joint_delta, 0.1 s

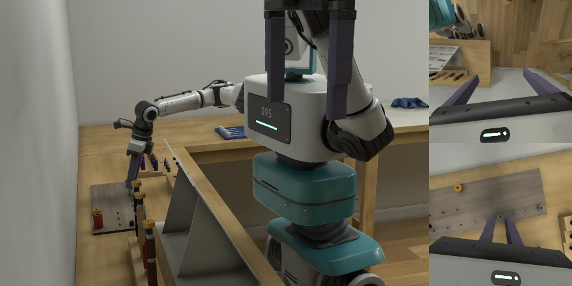R joints 116 104 -122 114 71 -75 -135, 357 -539 57, 23 -14 -96, -52 -86 0, 26. L joints 150 4 112 46 29 114 128, 383 485 508, 0 0 -100, 0 100 0, 128. Torso joints 389. Base. Camera 770 1033 635, -41 -87 -27, -90 43 -2

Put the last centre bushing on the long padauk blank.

R484490479489491537509500 B500500500
